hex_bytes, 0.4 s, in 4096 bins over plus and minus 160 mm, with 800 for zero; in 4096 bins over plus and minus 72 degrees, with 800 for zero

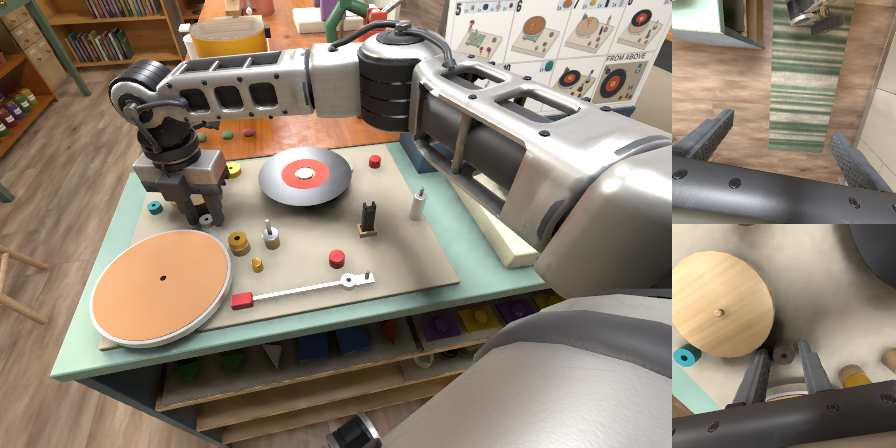R -218 373 352, 0 100 0, 100 0 -7, 33. L -429 186 -52, 0 100 0, 4 0 -100, 110. Base. Head -32 48. Camera 397, 0 74 67, 100 0 0

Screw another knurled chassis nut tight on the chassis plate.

7FE7FC8048018007F2FF1800800800800800800002800800800800800
